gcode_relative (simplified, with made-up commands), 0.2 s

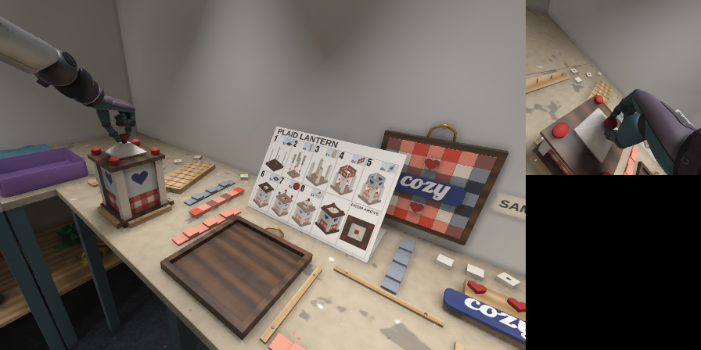R 502 450 254, 14 7 -99, 90 40 16, 10, tips 15 31 124, 15 66 125, 6 45 63, -10 42 56, -22 41 51. Base. Camera 265 -339 466, 67 62 -41, 69 -72 4

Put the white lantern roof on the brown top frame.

G91 G1 X0.1 Y0.0 Z-2.3 A0.0 B0.0 C0.0 S0.0
